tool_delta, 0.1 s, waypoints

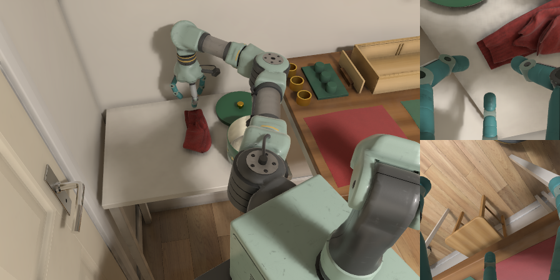R 435 730 400, 0 100 0, -50 0 87, 142, tips 0 -82 147, 71 41 147, -71 41 147. L -97 803 895, 0 100 0, 29 0 -96, 58, tips 0 37 146, 32 -18 146, -32 -19 146. Base. Camera 884, -3 75 66, 100 4 0

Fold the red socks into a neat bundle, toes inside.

R501500500500500500500 L500500502500500500501t500500500i499500500m501501500 B500500500
